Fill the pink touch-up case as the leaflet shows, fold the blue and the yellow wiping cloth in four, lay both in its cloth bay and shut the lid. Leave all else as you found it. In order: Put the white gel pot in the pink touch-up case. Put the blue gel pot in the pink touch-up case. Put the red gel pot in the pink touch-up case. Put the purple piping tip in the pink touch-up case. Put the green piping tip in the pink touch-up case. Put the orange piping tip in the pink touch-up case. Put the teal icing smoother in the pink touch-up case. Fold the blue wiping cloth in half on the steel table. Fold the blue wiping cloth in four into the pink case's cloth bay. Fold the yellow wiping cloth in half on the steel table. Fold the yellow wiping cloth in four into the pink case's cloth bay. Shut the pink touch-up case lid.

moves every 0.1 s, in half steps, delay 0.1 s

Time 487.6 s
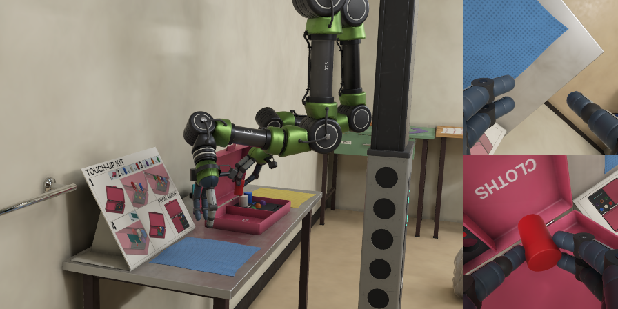C510 R510609728446584498442461429024t500479645i512520646m488521646e610553750 L485606604500600501534501406050t500534645i512467647m488467647e562554642

R517534604513528490500
R510534589510524494500
R500542572509518495500
R485556553
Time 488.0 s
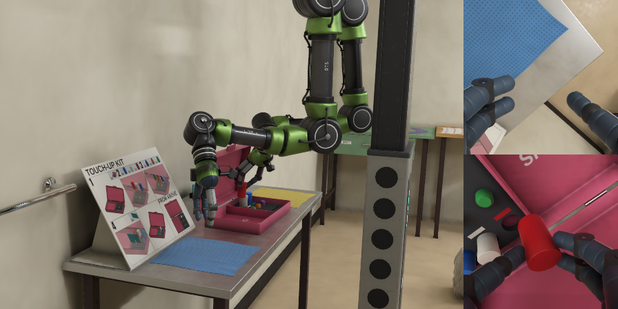C510 R512615744451586511430468436024t500479645i512520646m488521646e610553748 L485606604500600501534501406050t500534645i512467647m488467647e562554642

R481556534
R485540518
hold
hold
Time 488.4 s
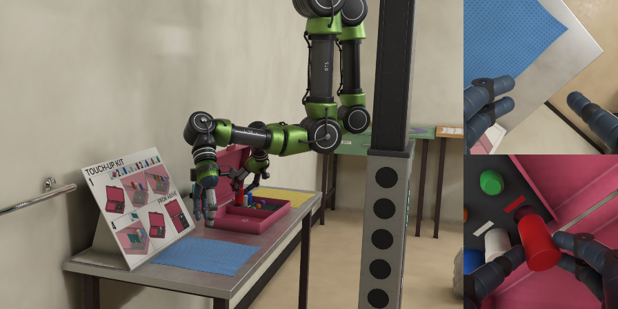C510 R509623750452587514428470438024t500479645i512520646m488521646e606554747 L485606604500600501534501406050t500534645i512467647m488467647e562554642

hold
hold
hold
R501502502
